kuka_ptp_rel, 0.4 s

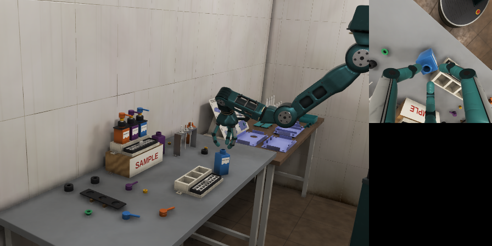R joints -31 37 70 -42 -103 -99, 538 191 152, 0 0 -100, -49 87 0, 43, tips 0 -30 153, 25 15 153, -26 15 152. Torso joints 811. Base. Camera -630 1332 702, 76 -59 -28, -60 -80 6

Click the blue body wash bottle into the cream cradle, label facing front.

PTP_REL {A1 0.60, A2 0.21, A3 -0.65, A4 0.65, A5 3.33, A6 -3.22}
GRIP(41.6)
